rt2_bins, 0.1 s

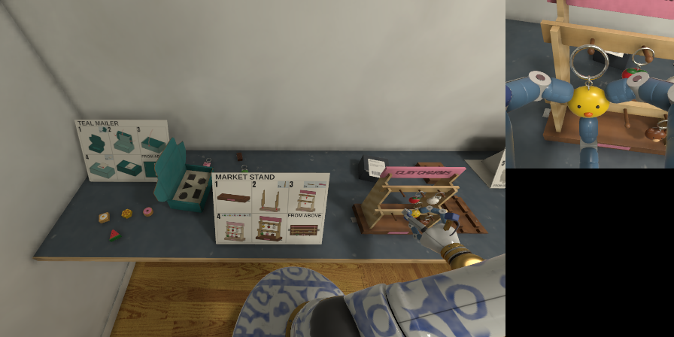R 405 -363 976, 95 9 -31, -4 -92 -39, 31, tips 0 -24 132, 20 11 132, -20 10 132. Base. Head 2 48. Camera 19 153 1605, 67 2 -74, 4 -100 0

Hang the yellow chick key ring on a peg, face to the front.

0 132 128 122 128 128 128 227 128 128 128 128 128 128 128 128 128 128 128 128 128 128
